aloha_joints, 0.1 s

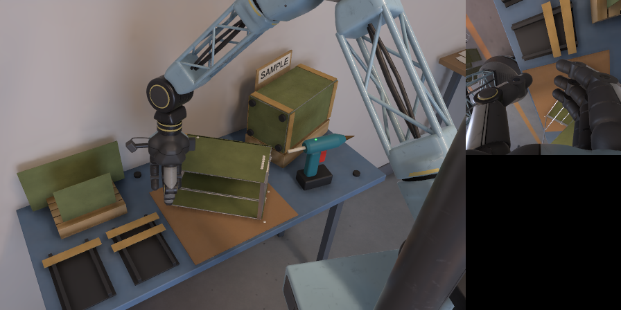R joints -15 43 30 103 -15 41 48, 548 430 192, -15 11 -98, 99 4 -15, 38, tips 0 -32 176, 30 29 178, 0 29 178, -30 30 178. Torso joints 571. Base. Camera -243 426 986, 74 -16 -65, -19 -98 3
[-0.263, 0.756, 0.520, 1.804, -0.259, 0.721, 0.837, 0.25, 0.000, -0.032, 0.176, 0.030, 0.029, 0.178, 0.000, 0.029, 0.178, -0.030, 0.030, 0.178, 0.571, 0.000, 0.000, 0.000]

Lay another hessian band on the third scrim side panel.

[-0.398, 0.850, 0.467, 1.702, -0.362, 0.763, 0.890, 0.25, 0.000, -0.032, 0.176, 0.030, 0.030, 0.178, 0.000, 0.029, 0.178, -0.030, 0.029, 0.178, 0.572, 0.000, 0.000, 0.000]
